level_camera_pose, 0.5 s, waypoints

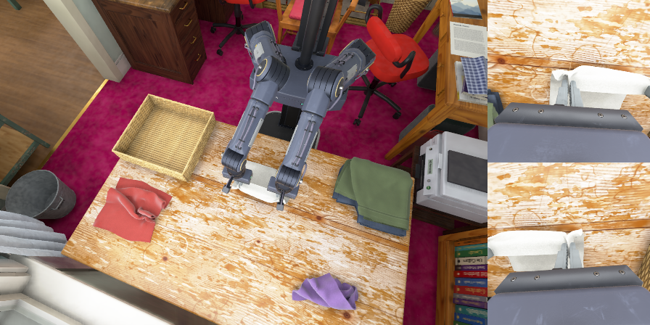R -56 966 345, 3 100 -1, -95 3 33, 4. L 111 966 286, -3 100 1, -94 -3 34, 4. Base. Camera 1837, -4 91 41, 100 4 0
R486741336503600499405503533004 L528742322497600501406497534004 B500500500

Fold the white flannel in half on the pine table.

R487742340503600499406503533000 L529742325497600501406497534000
